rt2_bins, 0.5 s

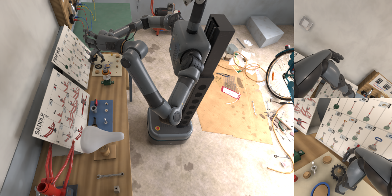R 671 -177 838, -15 31 -94, 95 30 -5, 29, tips 17 15 108, 27 78 109, 6 44 75, -13 40 67. L 548 169 1321, 39 -91 -16, -92 -38 -8, 96, tips 17 13 122, 29 -106 123, 6 -107 125, -18 -107 121. Base. Camera 404 876 1754, -9 -60 -79, -100 6 7

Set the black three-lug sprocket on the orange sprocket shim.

0 128 129 124 127 128 130 175 128 128 128 128 128 128 128 128 128 128 128 128 128 128 128 128 128 128 0 128 128 128 128 128 128 128 128 128 128 128 128 128 128 128
